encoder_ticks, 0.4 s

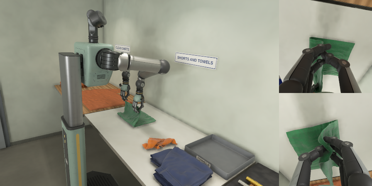R joints 85 17 -111 106 -69 -8 5, 411 -48 124, -4 0 -100, -99 14 4, 1, tips 0 -3 141, 23 3 143, 0 16 147, -23 1 143. L joints 91 42 -115 117 -68 -10 -14, 428 196 152, 0 0 -100, 100 5 0, 0, tips 0 -4 140, 23 6 142, 0 -14 150, -23 4 143. Torso joints 864. Base. Camera -396 -1215 722, 55 78 -30, 83 -56 5
3014,2245,784,3253,1258,1952,2109,1,0,-3,141,23,3,143,0,16,147,-23,1,143,3089,2520,738,3379,1278,1936,1893,0,0,-4,140,23,6,142,0,-14,150,-23,4,143,864,0,0,2048

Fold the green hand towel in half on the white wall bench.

2994,2241,783,3165,1274,1988,2073,0,0,7,136,23,2,143,0,2,143,-23,0,143,3051,2491,758,3270,1282,1963,1836,0,0,-12,135,23,6,142,0,6,142,-23,4,143,866,0,0,2048
